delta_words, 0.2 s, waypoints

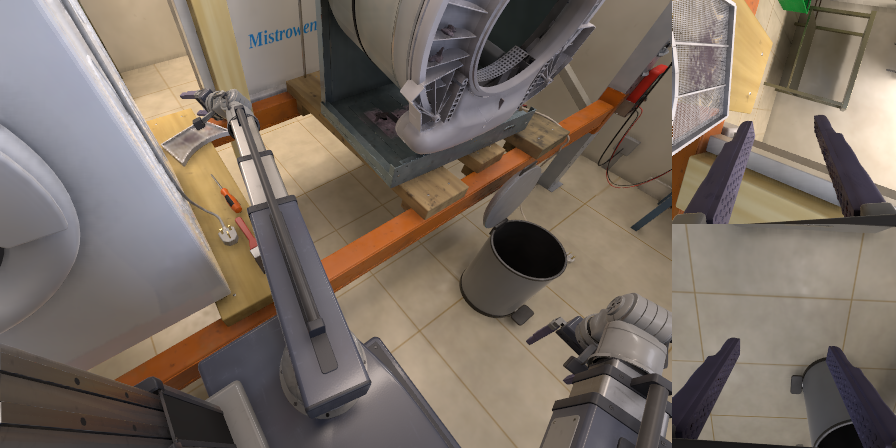R 456 691 160, 0 100 0, -52 0 85, 80. L -439 535 857, -76 34 56, -43 -90 -3, 55. Camera 1245, 0 80 60, 100 0 0

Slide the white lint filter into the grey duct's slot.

R right 0 tipaway 0 L right 21 up 5 away 4 tipnear 4 cw 7 tipleft 5
